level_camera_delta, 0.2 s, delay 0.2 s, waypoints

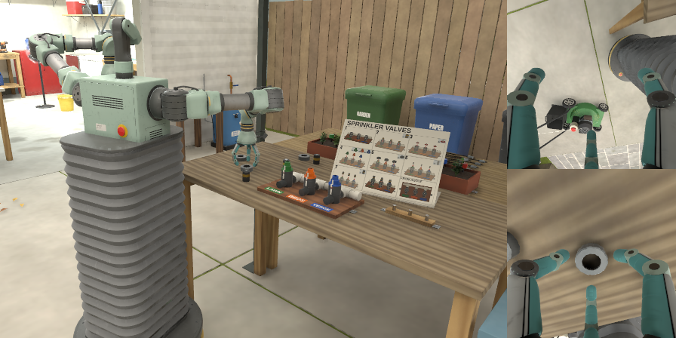R -21 601 1866, 0 100 0, -15 0 -99, 75, tips 0 -46 147, 40 23 147, -39 22 147. L -658 331 2013, 0 100 0, 88 0 -47, 142, tips 0 82 147, 71 -41 147, -71 -41 147. Base. Camera 644, 1 32 95, 100 -2 0

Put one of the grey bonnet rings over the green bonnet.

R501504499499501500501t500500500i500500500m500500500 L500500500500500500500 B500500500
